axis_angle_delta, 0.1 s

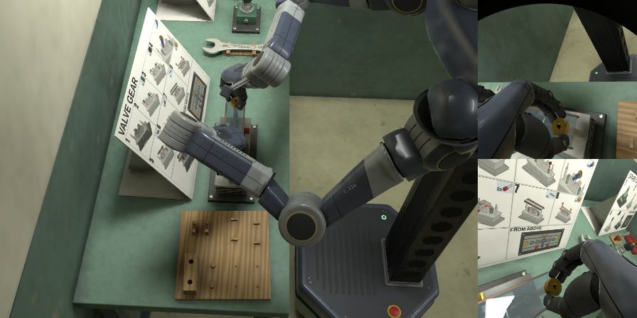R 478 -95 143, 1 1 -100, 63 -78 0, 23, tips 14 26 125, 23 63 124, 6 64 126, -10 43 56, -22 42 51. L 475 104 142, 0 0 -100, 76 65 0, 21, tips 13 -28 124, 24 -64 125, 6 -65 125, -10 -43 56, -22 -42 51. Base. Camera 416 815 1217, 3 -56 -83, -100 -5 0

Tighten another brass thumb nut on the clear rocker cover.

right position: -0.1 -0.2 0.0; rotation: -0.46 0.70 -0.54 0.9; gripper: 2.6; thumb: 0.1 -0.1 -0.1; index: 0.1 0.4 0.0; middle: 0.0 0.4 -0.1; ring: 0.0 0.0 0.0; little: 0.1 -0.1 0.0
left position: -0.1 0.0 0.1; rotation: 0.52 -0.62 -0.59 0.1; gripper: 2.6; thumb: 0.1 0.1 0.0; index: 0.0 -0.2 0.0; middle: 0.0 -0.3 0.0; ring: 0.0 0.0 0.0; little: 0.0 0.0 0.0
base: 0.0 0.0 0.0
